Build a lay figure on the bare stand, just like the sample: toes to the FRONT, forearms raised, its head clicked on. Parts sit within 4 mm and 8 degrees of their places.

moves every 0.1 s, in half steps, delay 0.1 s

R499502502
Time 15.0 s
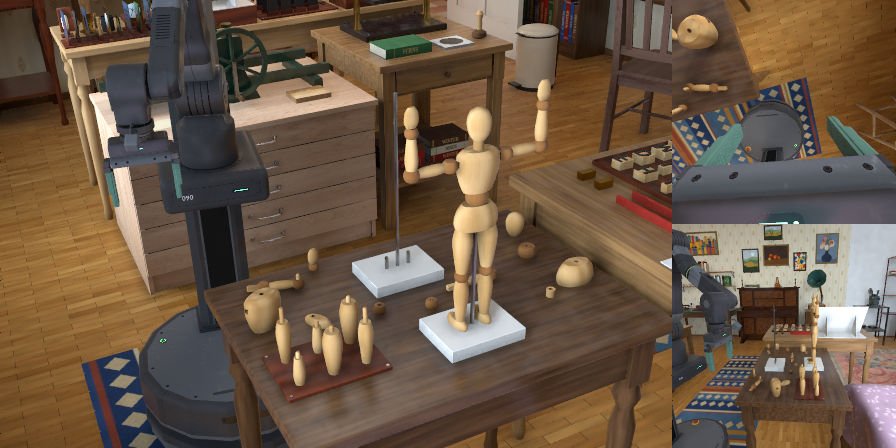C527 R403666600500600500403500475110e416548669

B501504500
B505515500
B509530500
B513543499
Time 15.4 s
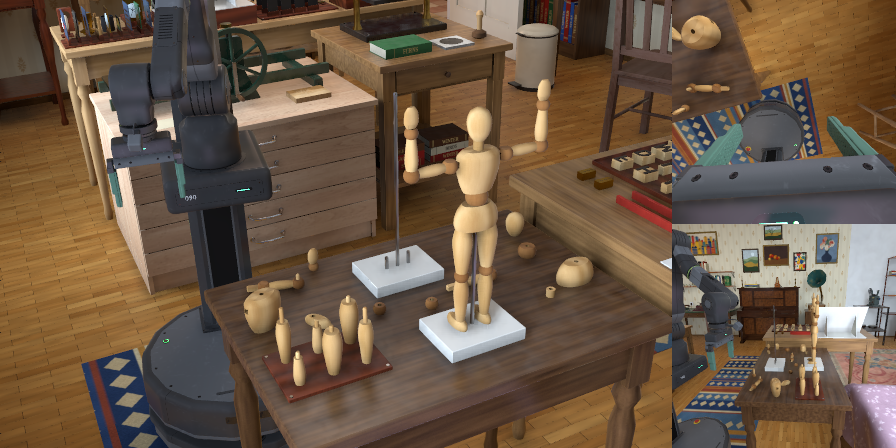C527 R406666600501600500403501475110e418548669

B516552499
B517555499
B516554499
B514547500
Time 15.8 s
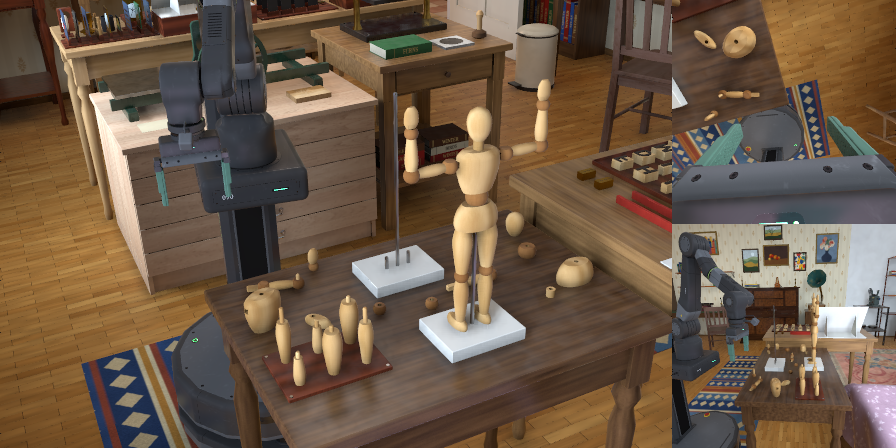C527 R430666599500600500403500475110e440548668

B511537500
B507524500
hold
hold
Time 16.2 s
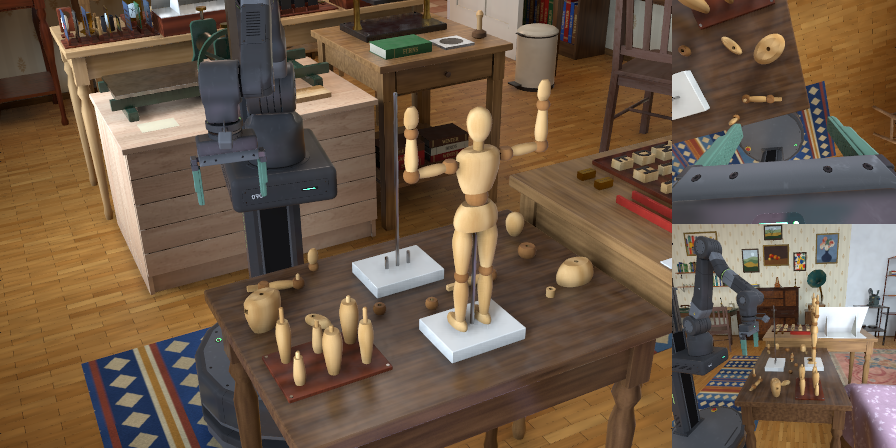C527 R445666598500600500403500476110e457548667

hold
hold
R504500501
hold
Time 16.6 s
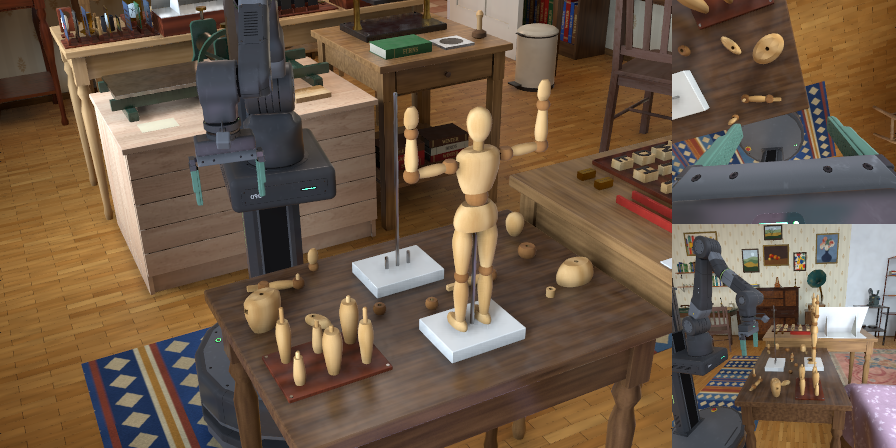C527 R444666598500600500403500476110e457548667

hold
R502504501
R515514498498508499500
R530526496494516498500
R552542492488528499500
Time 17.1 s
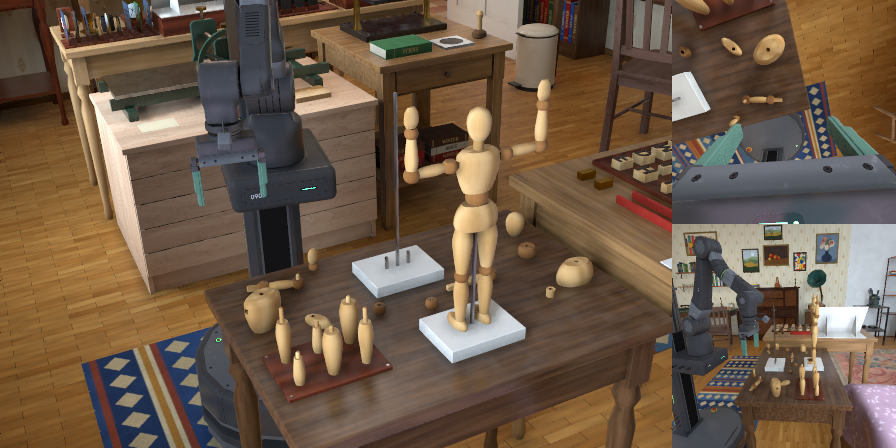C527 R445667598500600500402500478110e458549666

R570552488484540500488
R581556485481546501500
R582554482479546500480
R581548477477542502500
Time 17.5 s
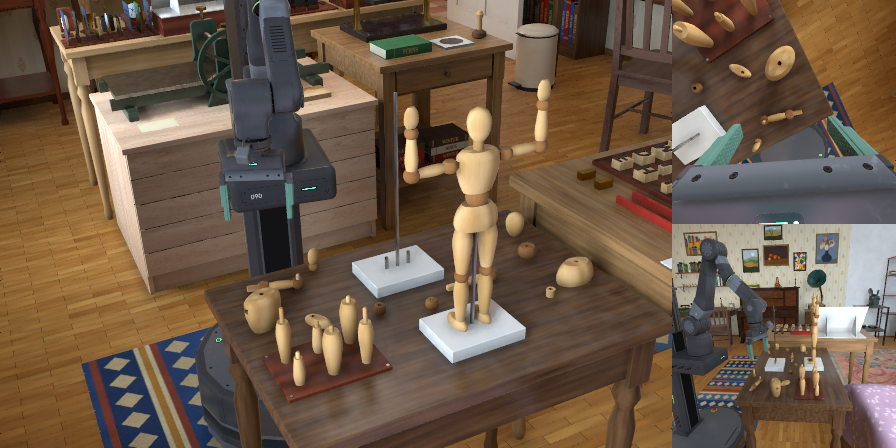C527 R459677595499599490400499505107e464551662

R575540476476538504493
R568538473478530504500
R560538471480524505497
R549544472479520507500
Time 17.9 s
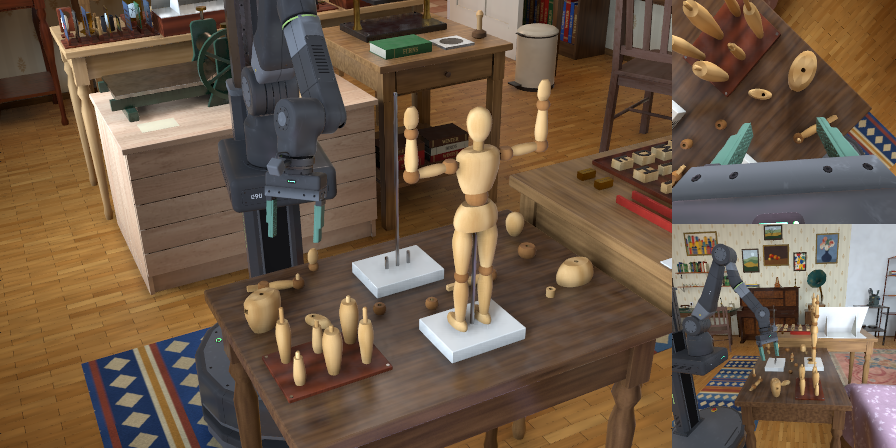C527 R475686589491596475405499533083e476556657

R538550475481516507500
R527558477484512506500
R521562477484510506500
R513568477484510506500
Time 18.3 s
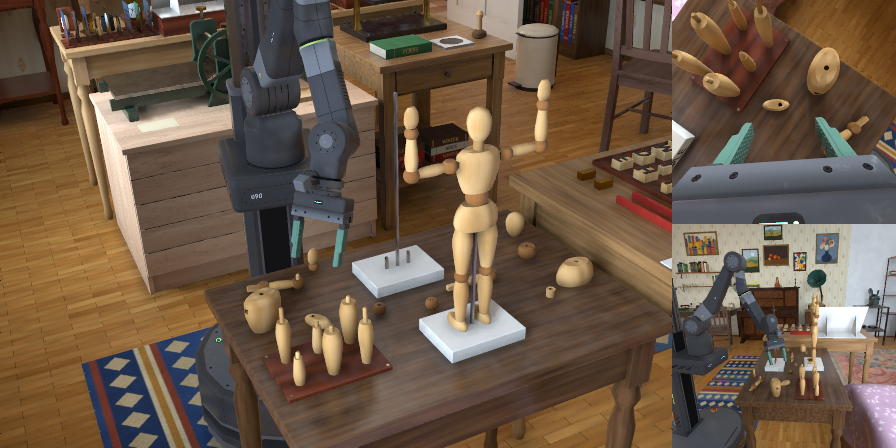C527 R484697584482592465411499545080e485565647

R507568477486508506500
R500558479491504504500
R496542484493502502500
R496522493
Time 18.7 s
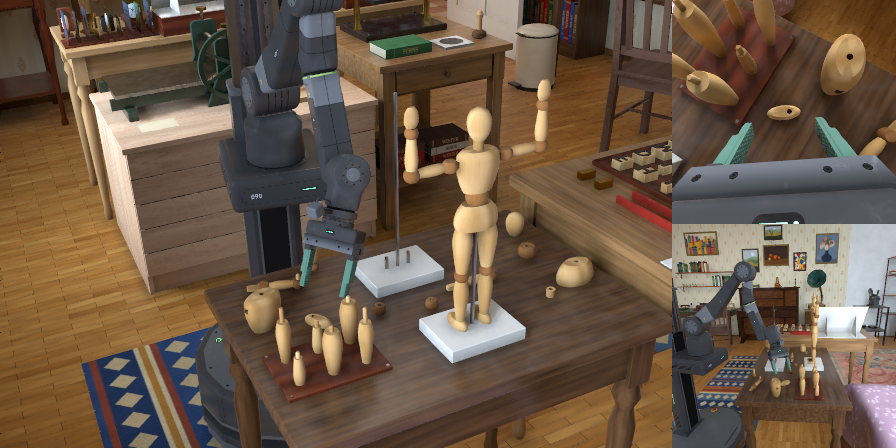C527 R486710579475587458413499550080e488576635

hold
hold
R498500501
hold
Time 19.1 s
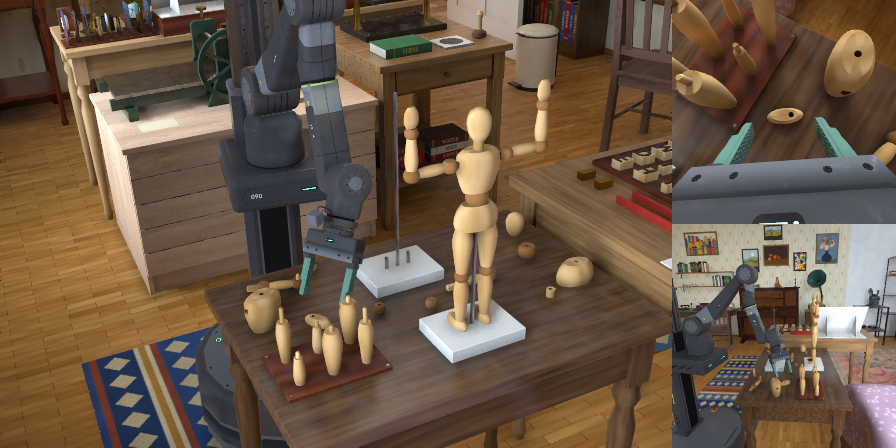C527 R486713578475587457414500550080e488579633

hold
R497502503
hold
hold
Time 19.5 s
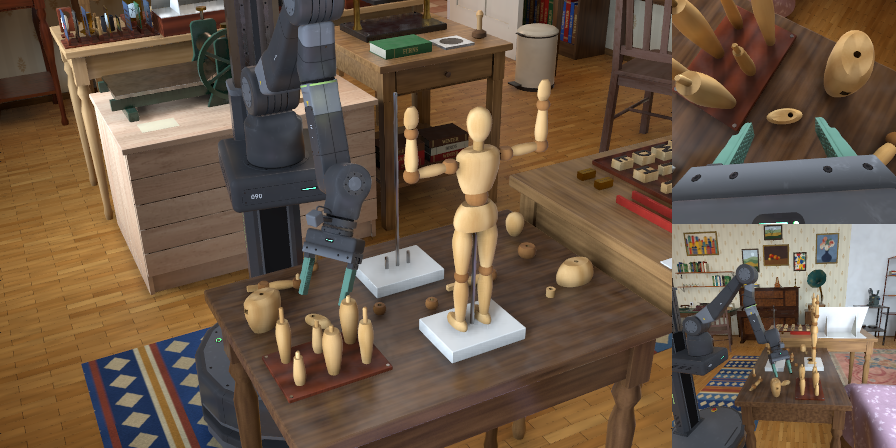C527 R486713578475587457414500550080e488579633

hold
R495514496
R491528489
R488534484
R489532487
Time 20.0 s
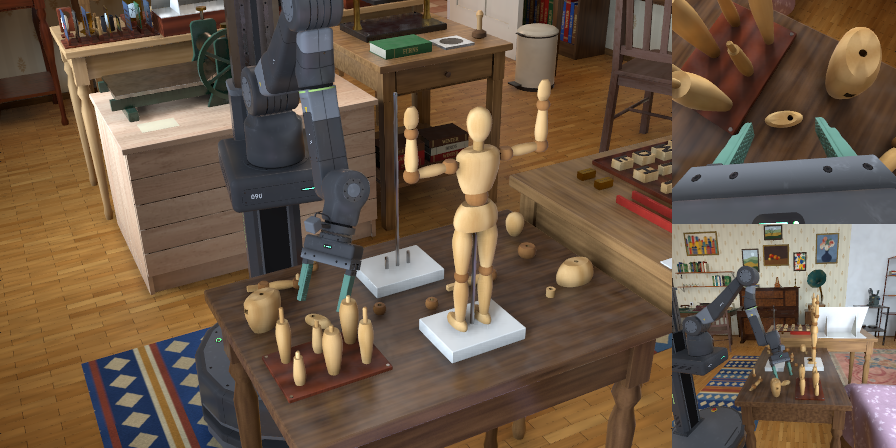C527 R484717576475587457414500550080e487581630

R491526489
R494520492
R495512495
R496508499
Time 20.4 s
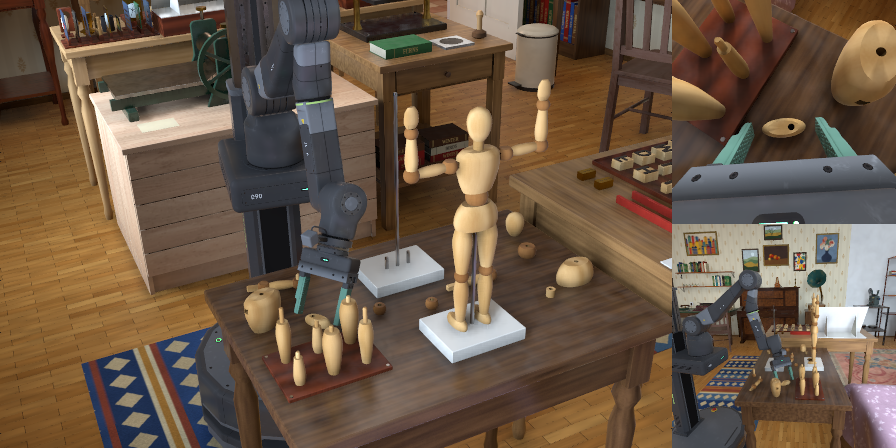C527 R483722573475587457414500550080e486586626

R498506501
hold
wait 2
R500502500
R501502498501498498500
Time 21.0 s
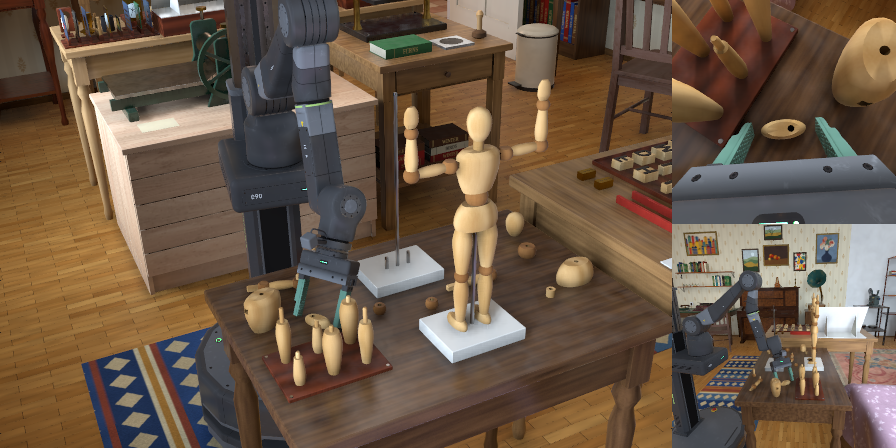C527 R483723573475587457414500550080e485587625

hold
R498502499500500500474
hold
hold
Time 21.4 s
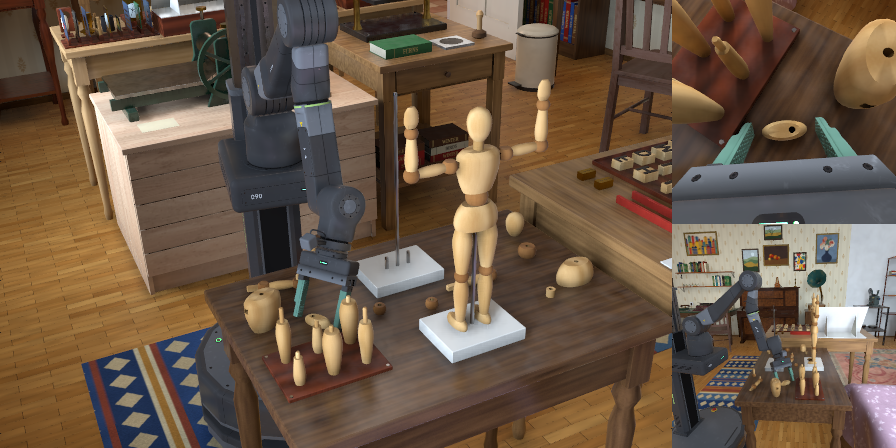C527 R483723573475587457413500550080e485587625

hold
hold
hold
hold
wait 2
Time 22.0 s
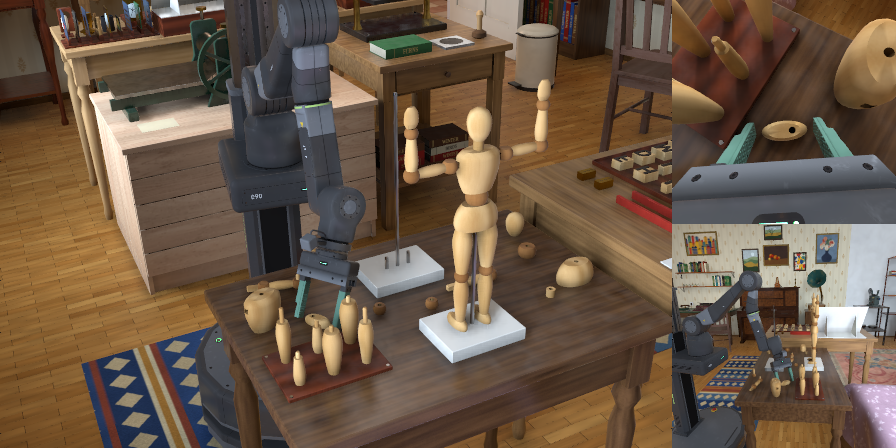C527 R483723573475587457413500550063e485587625

hold
R499498502
R499482502
R501462502
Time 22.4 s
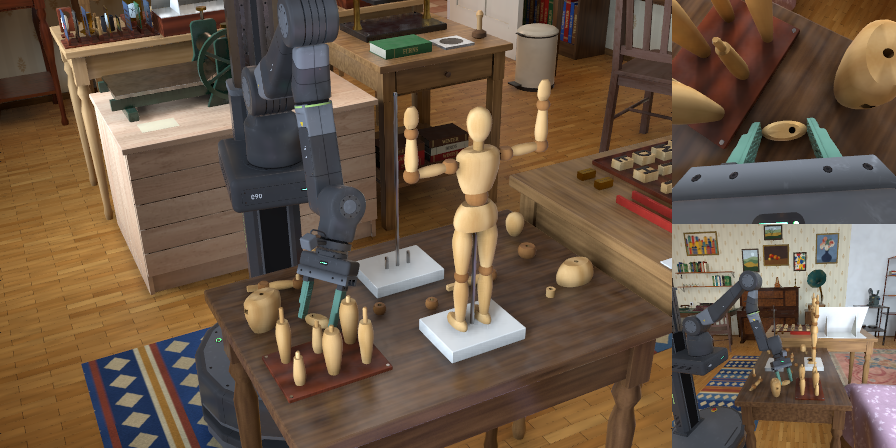C527 R483722572475587457413500550058e485587625

R506438500500494500500
R511416497500490500500
R521400493500484500500
R529394494502476501500
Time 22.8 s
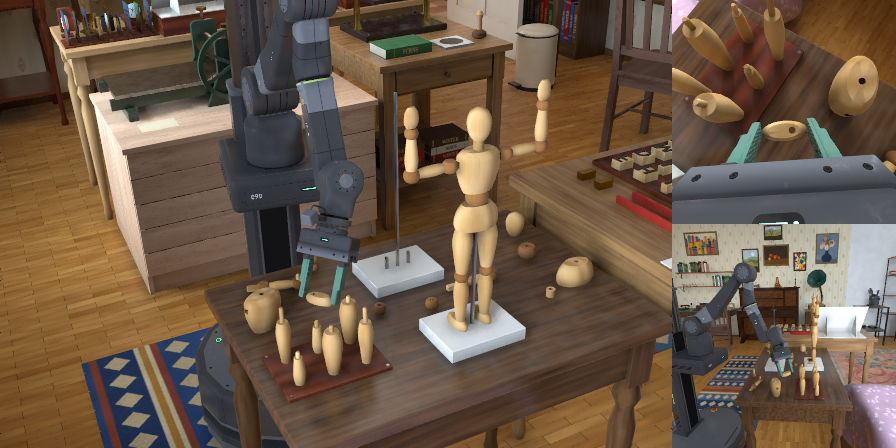C527 R485707572478587456411500545058e485577633

R531396494502472501500
R530400496502470499500
R527406501502466499500
R523412507504464501500
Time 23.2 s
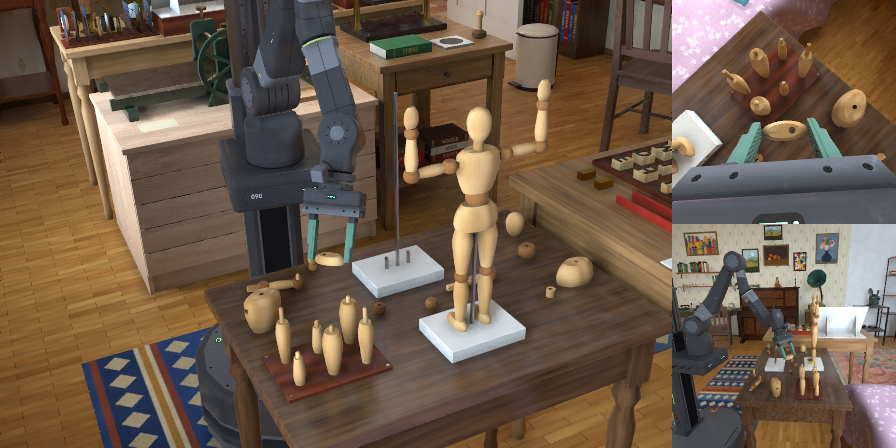C527 R491684570489588454403501525058e484563649

R513420512504462501500
R508428517504460501500
R499438527504458501500
R494448536506456502500
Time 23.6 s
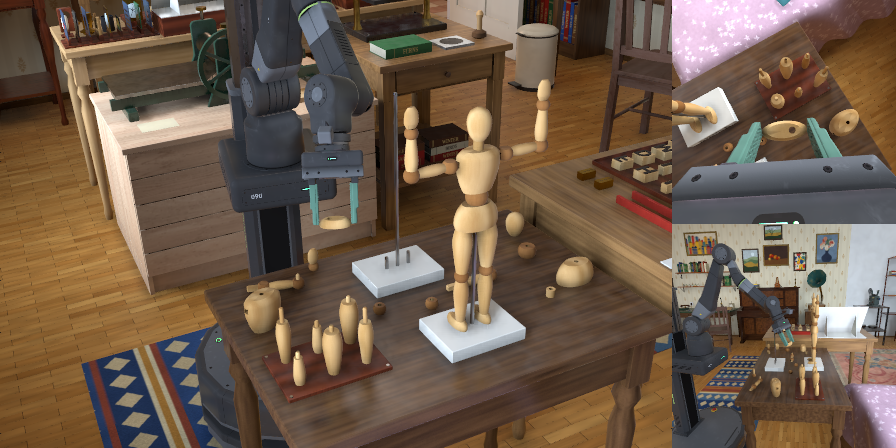C527 R494667573502589454400500496058e479553663

R488464542506452502500
R487478546506450502500
R488492549504448501500
R494504552502446501500
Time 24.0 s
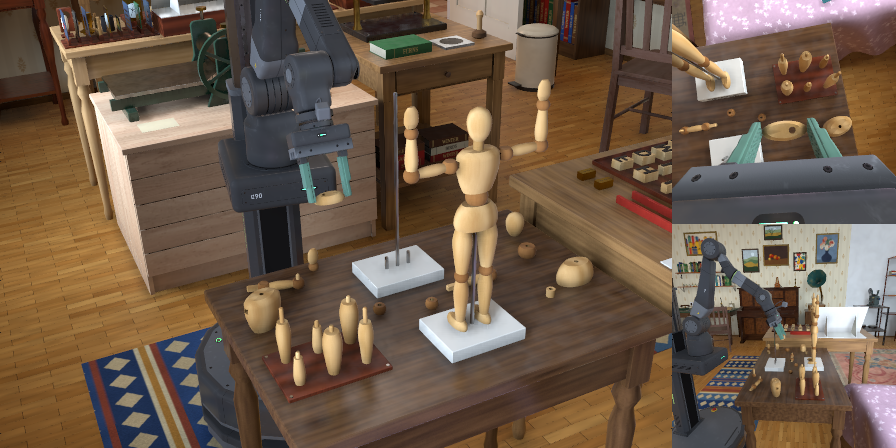C527 R492660582517590461408500462058e471547673

R499520554502442501500
R506530554502440501500
R516542552500440500500
R525552551498438499500
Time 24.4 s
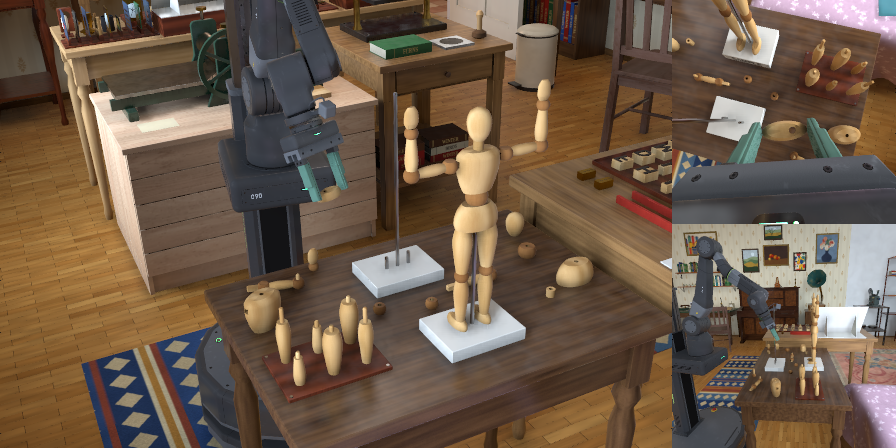C527 R493664593531591472432500427058e468546676

R534560549499436498500
R540566549499434496500
R547572547499434496500
R552578544499434496500
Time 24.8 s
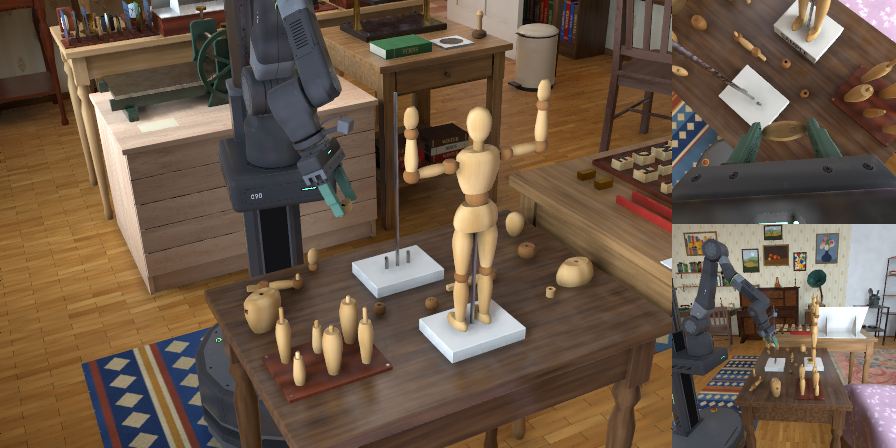C527 R501677604543590488473500404058e470549667

R556584543500434494500
R556586543500436494500
R552584537500442494500
R545576531502450494500
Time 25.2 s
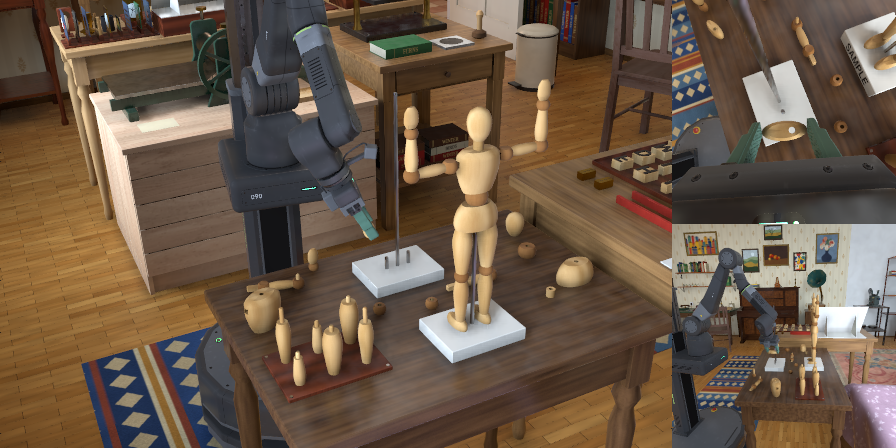C527 R513695612547588510521500402058e479560652

R531560521501466496500
R517542513501482498500
R504520507499492498500
R499506502
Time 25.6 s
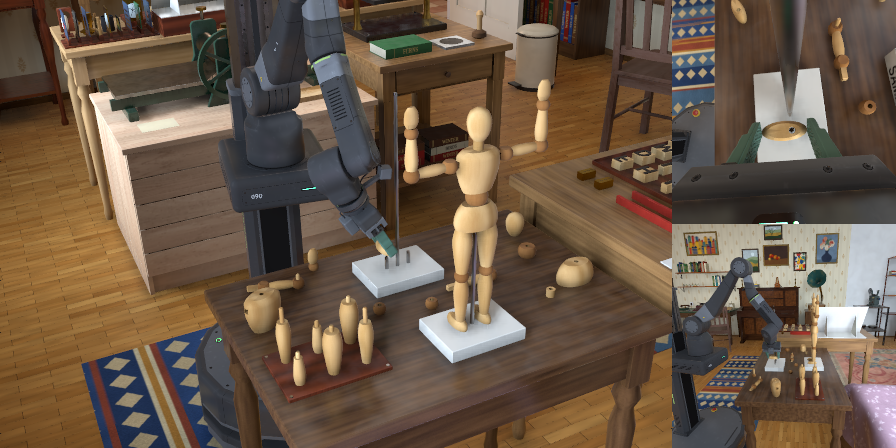C527 R519707616545587521542500409058e488570641

hold
hold
R499504502499500502490
R499508502
R498510501
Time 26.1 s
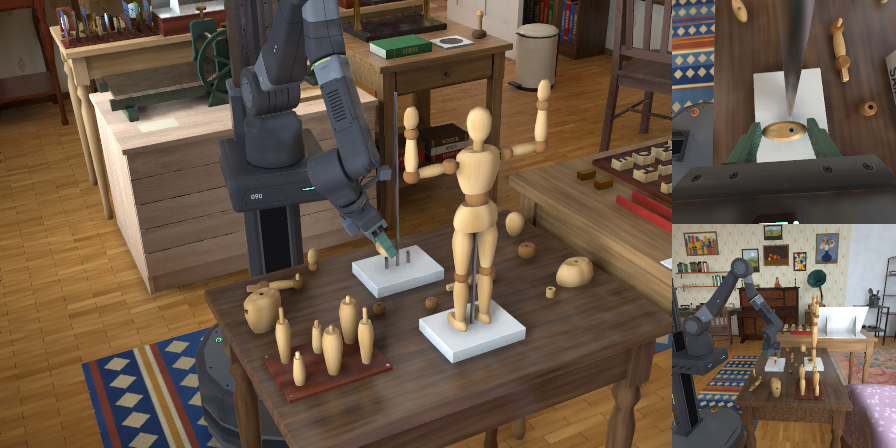C527 R519707616545587521542500409058e488571641

R498512501
R498512501
R500512500
R500512500
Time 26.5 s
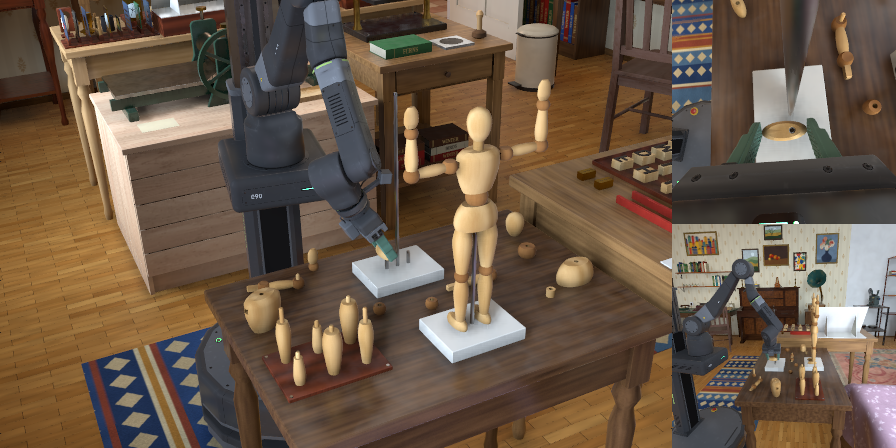C527 R519709616545587521542500409058e489572640

R499512502
R499512502
R499512502
R499512502
